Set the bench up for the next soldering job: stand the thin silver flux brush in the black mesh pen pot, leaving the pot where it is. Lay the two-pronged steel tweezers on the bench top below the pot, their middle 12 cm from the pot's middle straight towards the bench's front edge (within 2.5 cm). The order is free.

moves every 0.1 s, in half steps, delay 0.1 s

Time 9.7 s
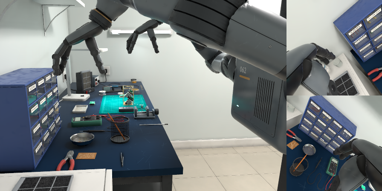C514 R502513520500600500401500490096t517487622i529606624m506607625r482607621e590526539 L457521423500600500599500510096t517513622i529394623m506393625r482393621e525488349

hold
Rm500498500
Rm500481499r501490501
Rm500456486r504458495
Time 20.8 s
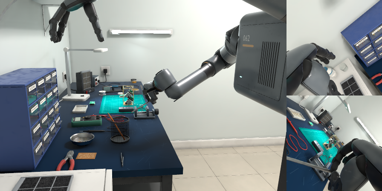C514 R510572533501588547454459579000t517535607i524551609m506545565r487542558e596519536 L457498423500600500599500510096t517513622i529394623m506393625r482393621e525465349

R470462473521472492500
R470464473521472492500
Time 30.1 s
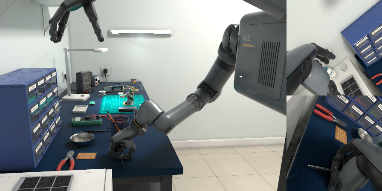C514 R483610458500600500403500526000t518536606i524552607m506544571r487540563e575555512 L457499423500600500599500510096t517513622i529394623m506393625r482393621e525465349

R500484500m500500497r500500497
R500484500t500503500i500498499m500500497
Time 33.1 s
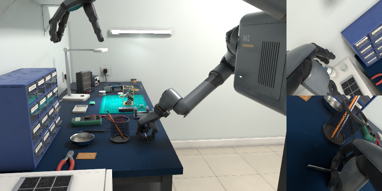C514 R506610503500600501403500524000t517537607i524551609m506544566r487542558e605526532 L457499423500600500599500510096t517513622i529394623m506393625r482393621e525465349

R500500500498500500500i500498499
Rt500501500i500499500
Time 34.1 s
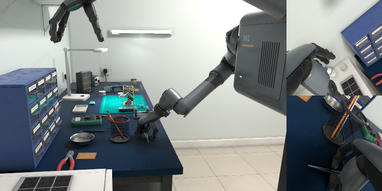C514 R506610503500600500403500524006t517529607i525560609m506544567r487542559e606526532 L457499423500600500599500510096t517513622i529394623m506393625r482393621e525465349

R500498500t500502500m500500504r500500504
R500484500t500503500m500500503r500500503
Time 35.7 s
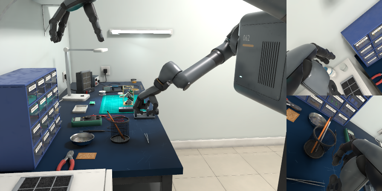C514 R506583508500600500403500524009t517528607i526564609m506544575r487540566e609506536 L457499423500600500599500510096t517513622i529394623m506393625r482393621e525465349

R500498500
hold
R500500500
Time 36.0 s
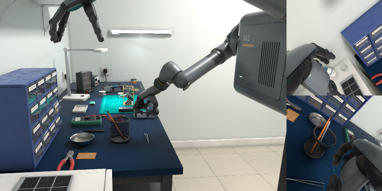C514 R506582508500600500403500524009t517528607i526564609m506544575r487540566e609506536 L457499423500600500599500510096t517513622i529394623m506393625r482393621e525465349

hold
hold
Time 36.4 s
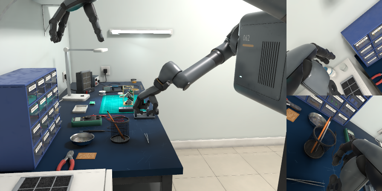C514 R506582508500600500403500524009t517528607i526564609m506544575r487540566e609506536 L457499423500600500599500510096t517513622i529394623m506393625r482393621e525465349

hold
hold
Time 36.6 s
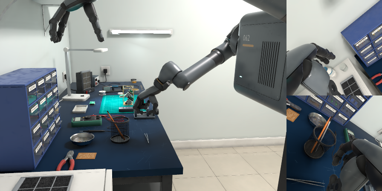C514 R506582508500600500403500524009t517528607i526564609m506544575r487540566e609506536 L457499423500600500599500510096t517513622i529394623m506393625r482393621e525465349

done
